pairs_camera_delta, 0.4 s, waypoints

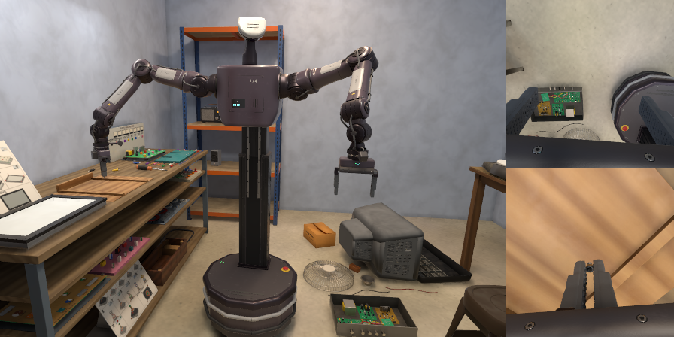R -724 25 1534, -1 97 22, 62 18 -76, 7. L 354 83 1103, -1 97 23, -98 -5 19, 110. Base. Camera 1223, 1 -97 -23

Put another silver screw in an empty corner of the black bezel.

R: position x=+1 y=-1 z=+0 rotation rx=-0.2 ry=+0.0 rz=+0.0 grip=-7 | L: position x=+1 y=+0 z=+1 | base forward=+43 left=+44 turn_left=+9.5
